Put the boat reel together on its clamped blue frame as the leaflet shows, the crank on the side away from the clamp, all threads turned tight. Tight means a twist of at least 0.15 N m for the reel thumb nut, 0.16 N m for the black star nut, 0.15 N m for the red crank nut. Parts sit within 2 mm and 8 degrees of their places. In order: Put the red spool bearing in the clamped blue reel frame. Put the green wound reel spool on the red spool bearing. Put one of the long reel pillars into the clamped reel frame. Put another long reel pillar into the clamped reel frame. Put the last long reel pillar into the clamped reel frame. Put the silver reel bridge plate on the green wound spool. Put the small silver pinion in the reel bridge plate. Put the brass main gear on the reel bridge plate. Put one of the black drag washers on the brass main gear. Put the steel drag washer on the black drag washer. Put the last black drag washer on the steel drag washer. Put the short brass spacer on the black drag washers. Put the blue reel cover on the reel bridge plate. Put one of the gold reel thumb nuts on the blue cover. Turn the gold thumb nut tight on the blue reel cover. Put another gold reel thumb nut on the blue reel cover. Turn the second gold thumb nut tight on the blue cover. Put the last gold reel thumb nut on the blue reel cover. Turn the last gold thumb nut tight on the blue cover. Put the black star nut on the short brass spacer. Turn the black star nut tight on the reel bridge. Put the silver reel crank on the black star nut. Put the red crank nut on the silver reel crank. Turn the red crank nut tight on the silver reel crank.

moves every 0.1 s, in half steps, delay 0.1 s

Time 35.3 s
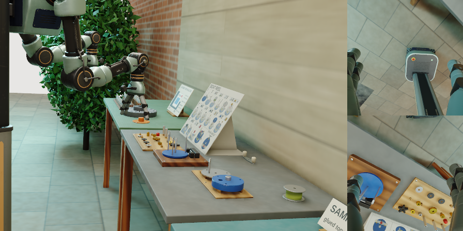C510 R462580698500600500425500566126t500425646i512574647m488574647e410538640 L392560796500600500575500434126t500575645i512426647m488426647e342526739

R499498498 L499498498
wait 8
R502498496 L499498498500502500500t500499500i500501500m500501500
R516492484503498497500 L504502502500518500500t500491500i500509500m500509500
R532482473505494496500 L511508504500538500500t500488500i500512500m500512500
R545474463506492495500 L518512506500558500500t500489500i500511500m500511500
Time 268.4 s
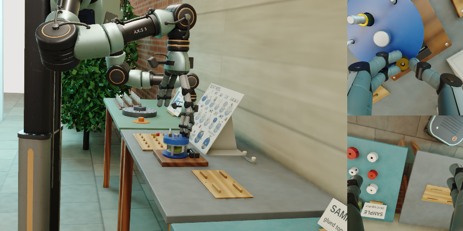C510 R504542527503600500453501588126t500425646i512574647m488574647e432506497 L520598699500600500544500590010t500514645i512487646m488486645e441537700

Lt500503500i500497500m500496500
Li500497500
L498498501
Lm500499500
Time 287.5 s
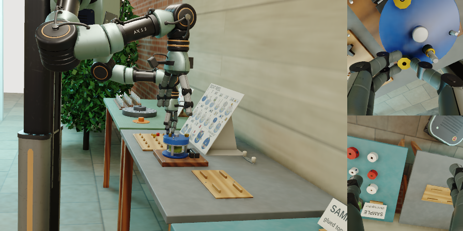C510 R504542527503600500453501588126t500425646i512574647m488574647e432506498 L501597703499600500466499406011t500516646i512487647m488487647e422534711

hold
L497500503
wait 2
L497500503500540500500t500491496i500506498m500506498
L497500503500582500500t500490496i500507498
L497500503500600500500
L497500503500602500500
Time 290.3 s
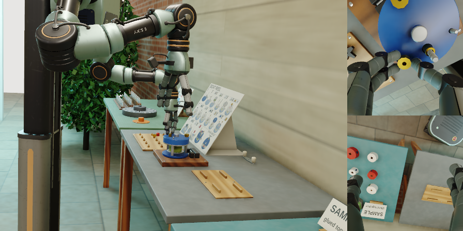C510 R504542527503600500453501588126t500425646i512574647m488574647e432506498 L500597703500600500462500408014t500517646i512486647m488486647e421534711

L497500503499610498500t500496499i500503499m500502499
L497500503500618500500t500493497i500506498m500505498
L498498501500618500500t500489496i500508497m500504497
L498498501500616500500i500508497
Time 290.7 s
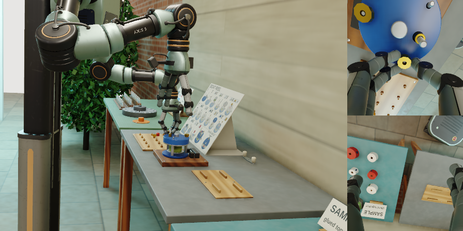C510 R504542527503600500453501588126t500425646i512574647m488574647e432506498 L500597704500600500412500453012t500516646i512486647m488489647e421533711

L498498501500618500500i500509497m500505498
L498498501500618500500
L498498501500602500500t500494498i500506498m500503499
L497498500500552500500t500499500i500501500m500501500
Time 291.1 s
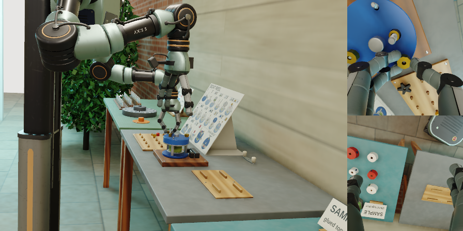C510 R504542527503600500453501588126t500425646i512574647m488574647e432506498 L500597704500600500406500534010t500515645i512486647m488489646e421533712

L497498500500496500500t500501500i500499500m500499500
L496498498500436500500t500502500i500498500m500497500
L496498498500400500500t500503500i500496500m500496500
L497498500500384500500
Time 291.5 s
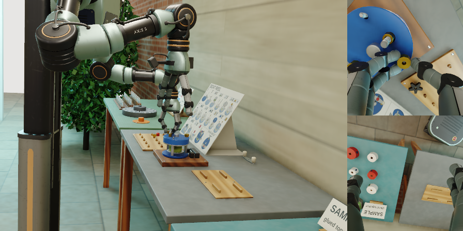C510 R504542527503600500453501588126t500425646i512574647m488574647e432506497 L500597704500600500408500538014t500517646i512484647m488487647e421533712

L497498500500380500500i500498500
L500500500500380500500m500500499
L500500500500382500500m500498500
L500498500499380498500m500498500
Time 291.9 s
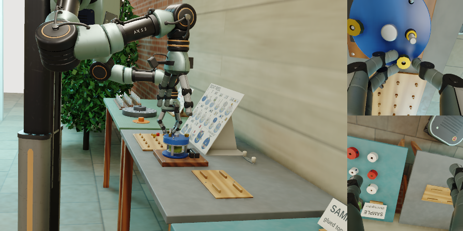C510 R504542527503600500453501588126t500425646i512574647m488574647e432506498 L500597703500600500409500458019t500519646i512482647m488484647e421533711

L499498498499388498500t500496499i500504499m500502500
L499498498500426500500t500494499i500506499m500505500
L498500501500480500500i500506500
L498498501500542500500t500499500i500505500m500505500
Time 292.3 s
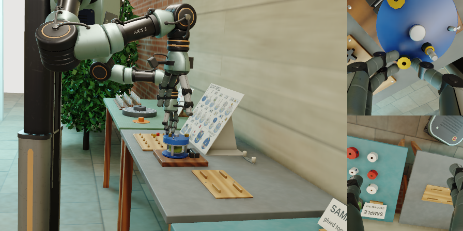C510 R504542527503600500453501588126t500425646i512574647m488574647e432506498 L500597703500600500461500408015t500516646i512484646m488485646e421533711

L497498503500588500500t500498499i500501499m500501499
L497500503500610500500t500494497i500503498m500502498
L497500503500618500500t500490496i500505497m500505497
L497498503500618500500m500505498
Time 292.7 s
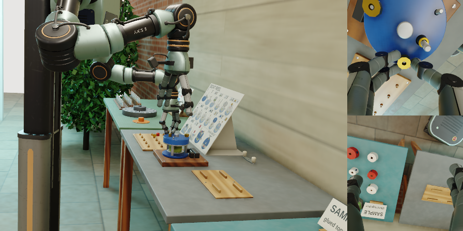C510 R504542527503600500453501588126t500425646i512574647m488574647e432506498 L500597703500600500421500438013t500516645i512485647m488487646e421533711

L498498504500620500500i500506498
L498498504499618498500t500492497
L500498503500620500500
L500498503500594500500t500496499i500503499m500503499
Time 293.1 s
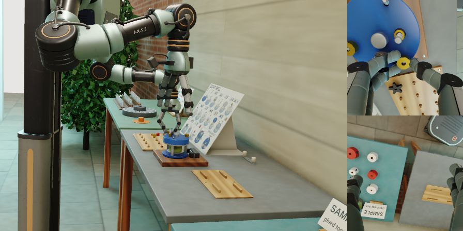C510 R504542527503600500453501588126t500425646i512574647m488574647e432506498 L500597704500600500401500517011t500514645i512485646m488487646e421533712

L498498501500544500500t500499500i500501500m500501500
L498498501500484500500t500501500i500499500m500499500
L497498500500428500500t500503500i500497500m500497500
L497498500500396500500
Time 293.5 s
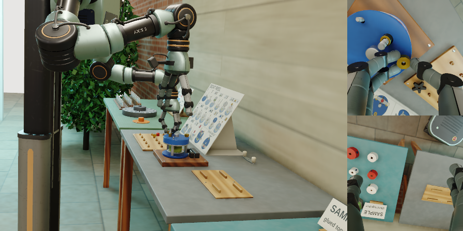C510 R504542527503600500453501588126t500425646i512574647m488574647e432506498 L500597704500600500413500549013t500515646i512485647m488486646e421533712

L497500500500382500500
L499500498500384500500
L499498498500382500500m500499500
L499498498500384500500t500501500m500499500
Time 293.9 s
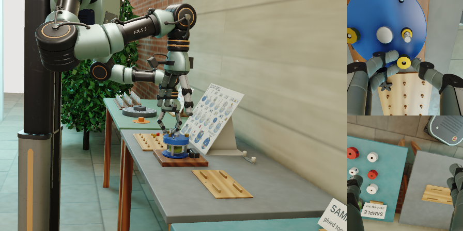C510 R504542527503600500453501588126t500425646i512574647m488574647e432506498 L500597704500600500404500473018t500518645i512482647m488484646e421533711

L500498500502382499500
L500500500502388499500t500496500i500504500m500503500
L499498498499436498500t500495500i500505500m500504500
L497498500499494498500t500498500
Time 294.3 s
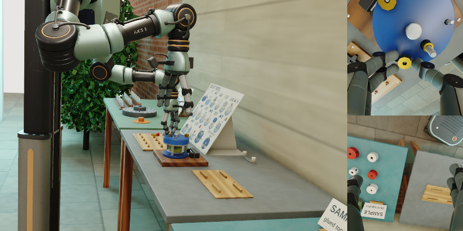C510 R504542527503600500453501588126t500425646i512574647m488574647e432506498 L500597703500600500454500411018t500518645i512483647m488483646e421534711

L497498503500554500500t500501500i500502500m500504500
L497500503500594500500t500497499m500501500
L497500503500614500500t500493497i500504498m500501499
L497498503500618500500t500490496i500507497m500504498
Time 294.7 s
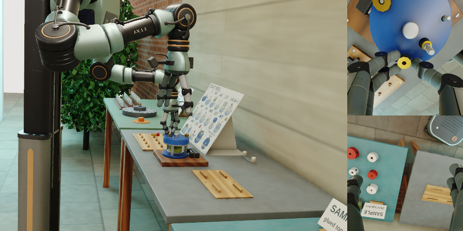C510 R504542527503600500453501588126t500425646i512574647m488574647e432506498 L500597703500600500433500426014t500517646i512485647m488487646e421533711

L497498503500618500500i500507497m500506497
L500498503500620500500m500506498
L500498503500616500500
L500498503500618500500
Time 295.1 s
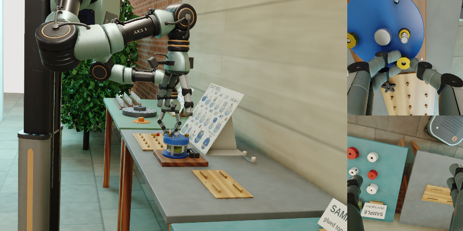C510 R504542527503600500453501588126t500425646i512574647m488574647e432506498 L500597704500600500400500501011t500515645i512486646m488487646e421533711

L498498501500588500500
L498498501500544500500
hold
hold
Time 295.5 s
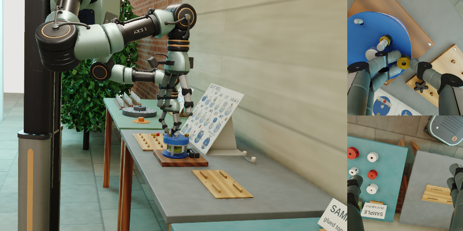C510 R504542527503600500453501588126t500425646i512574647m488574647e432506498 L500597704500600500418500558011t500515645i512486646m488487646e421533712

hold
hold
L497498500500492500500t500494499i500505499m500504499
L497498500500478500500t500498500i500501500m500501500
L497498500500442500500t500501500i500499500m500499500
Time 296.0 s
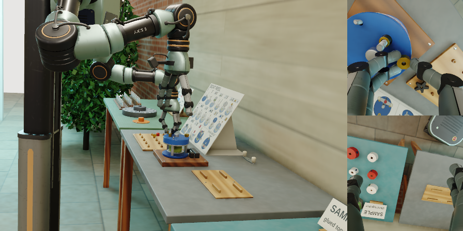C510 R504542527503600500453501588126t500425646i512574647m488574647e432506498 L500597704500600500418500557011t500515645i512486646m488487646e421533712

L497498500500406500500t500502500i500497500m500498500
L497498500500386500500t500502499
L497498500500384500500
L499498498500382500500
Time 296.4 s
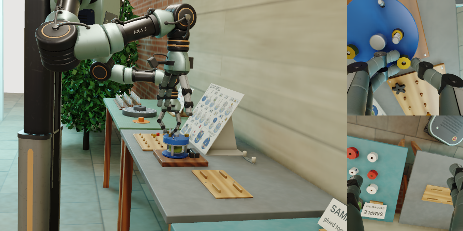C510 R504542527503600500453501588126t500425646i512574647m488574647e432506498 L500597704500600500400500503016t500517645i512483647m488485646e421533711

L499500498500382500500t500501500m500498500
L500500500502380499500
L500498500502380499500t500501501i500501500m500500501
L500498500499416498500t500496501i500505500m500504500
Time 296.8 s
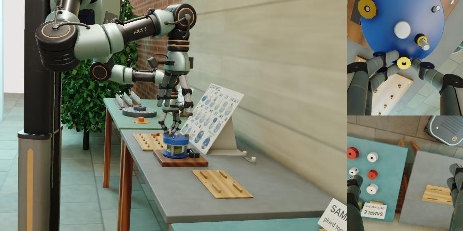C510 R504542527503600500453501588126t500425646i512574647m488574647e432506498 L500597703499600500431500427017t500518645i512483647m488484646e421533711

L499498498499468498500
L497500503500530500500t500495500i500505500m500506500
L497500503500580500500t500498499i500501500m500501500
L497500503500610500500t500495497i500504498m500503498
